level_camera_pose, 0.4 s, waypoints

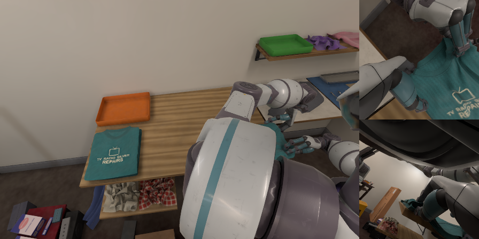R 527 855 578, -89 45 -10, -45 -89 -5, 0, tips 21 43 153, 30 64 155, 3 62 155. L 491 845 752, -82 57 1, -57 -82 0, 76, tips 22 -10 153, 30 -110 155, 6 -103 155. Base. Camera 1660, -5 71 71, 100 6 0
R632714395411545490455411495000t500500500i500500500m500500500 L623711438418557501443418500076t500500500i500500500m500500500 B500500500

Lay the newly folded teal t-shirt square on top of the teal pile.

Rt506541482i498471486m504486493 L623712438418557501443418501066t500494500i500504500m500508500
